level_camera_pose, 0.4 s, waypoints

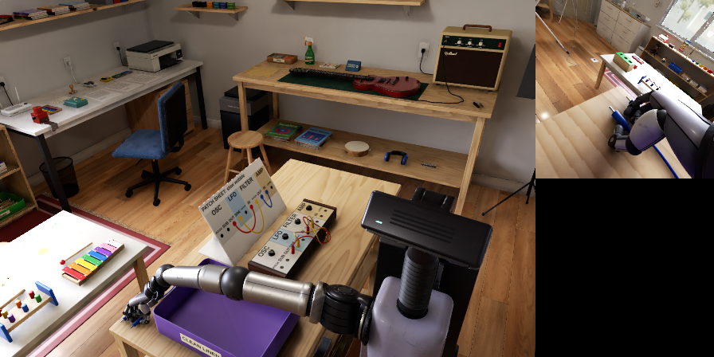R -470 1070 882, -10 93 -36, -97 -1 24, 12, tips 15 22 90, 14 57 91, 6 36 63, -8 34 55. Base. Camera 1068, -2 52 85, 100 4 0
R382768470490593464403499524012t500500500i500500500m500500500r500500500 B500500500

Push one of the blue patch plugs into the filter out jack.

R383768471491593464403500524006t500504500i501495500
